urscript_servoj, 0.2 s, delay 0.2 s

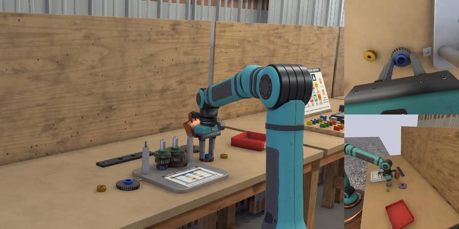R joints 31 2 106 0 72 -28, 575 -306 25, 0 0 -100, 4 100 0, 44. Camera -459 1051 525, 66 -73 -20, -74 -67 3
servoj([0.5344, 0.0274, 1.8524, -0.0036, 1.2613, -0.4971])
rq_move(152)

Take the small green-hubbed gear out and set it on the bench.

servoj([0.5273, 0.0060, 1.7678, -0.0031, 1.3673, -0.4904])
